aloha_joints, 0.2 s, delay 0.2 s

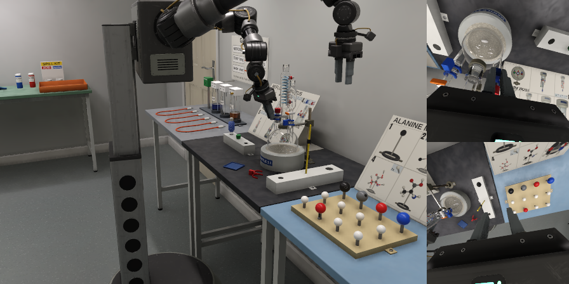R joints 124 35 -134 85 -67 27 -51, 593 -375 410, 5 1 -100, 11 -99 -1, 39. L joints 95 -10 -119 97 -70 -19 26, 497 -10 212, 37 5 -93, -14 99 0, 11. Torso joints 876. Base. Camera -139 -1505 601, 24 92 -30, 97 -25 -1
[1.655, -0.170, -2.073, 1.700, -1.213, -0.330, 0.454, 0.10, 2.159, 0.611, -2.334, 1.482, -1.164, 0.474, -0.882, 0.35, 0.876, 0.000, 0.000, 0.000]

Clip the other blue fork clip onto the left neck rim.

[1.658, -0.174, -2.078, 1.699, -1.209, -0.327, 0.458, 0.23, 2.160, 0.612, -2.334, 1.483, -1.164, 0.473, -0.882, 0.35, 0.876, 0.000, 0.000, 0.000]
